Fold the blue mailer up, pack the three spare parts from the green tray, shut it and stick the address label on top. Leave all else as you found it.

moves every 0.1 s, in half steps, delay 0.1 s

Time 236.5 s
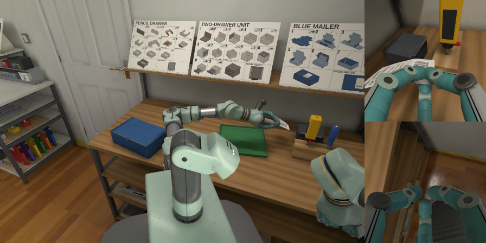C532 R598628332541590512442536427010t500487647i511507647m489506647e585566256 L609640469595531493507461408000t500506646i506497646m493496646e483630470

L474474489503506508500e494498499
L487488494e496494500
Le502494501
hold
hold
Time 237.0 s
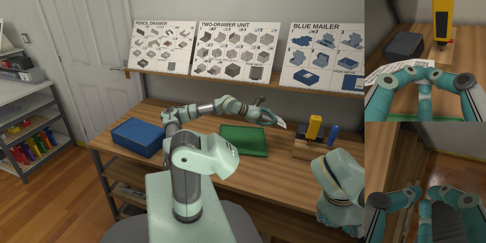C532 R598628332541590512442536427010t500487647i511507647m489506647e585566255 L605637468593536491505463407000t500506646i506497646m493496646e481631470

hold
hold
B498504506
B493510516
B488519528
B482526540
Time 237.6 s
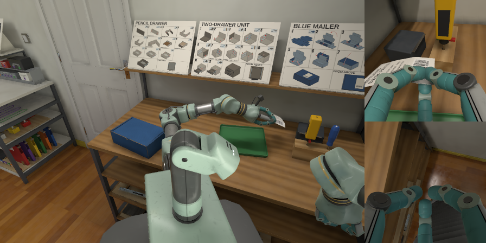C532 R597628334541590513443537426010t500487647i511507647m489506647e585566258 L602636470593536493507463407000t500506646i506497646m493496646e478631471

B477534551
B472539561
B469545569
B465548576
B463552582
